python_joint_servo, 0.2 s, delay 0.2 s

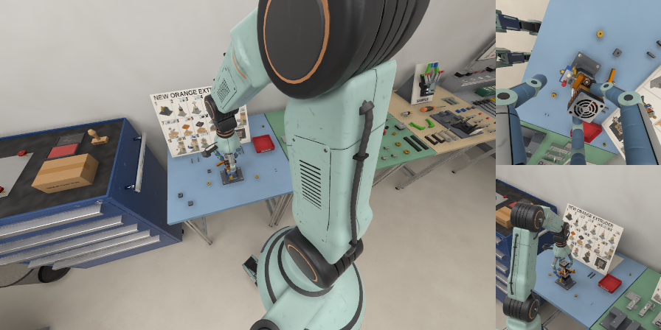R joints 5 10 121 1 41 18, 385 -33 148, 1 0 -100, 92 -39 1, 63, tips 0 -60 146, 26 14 147, -26 14 147. Torso joints 287. Base. Camera 28 164 678, 45 -36 -82, -63 -77 0
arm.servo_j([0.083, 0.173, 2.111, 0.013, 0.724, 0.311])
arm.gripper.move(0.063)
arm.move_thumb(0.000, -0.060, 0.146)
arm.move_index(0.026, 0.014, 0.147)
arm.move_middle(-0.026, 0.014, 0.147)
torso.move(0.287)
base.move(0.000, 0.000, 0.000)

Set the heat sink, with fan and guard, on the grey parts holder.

arm.servo_j([0.076, 0.169, 2.109, 0.011, 0.731, 0.319])
arm.gripper.move(0.048)
arm.move_thumb(0.000, -0.060, 0.147)
arm.move_index(0.016, 0.013, 0.145)
arm.move_middle(-0.016, 0.012, 0.144)
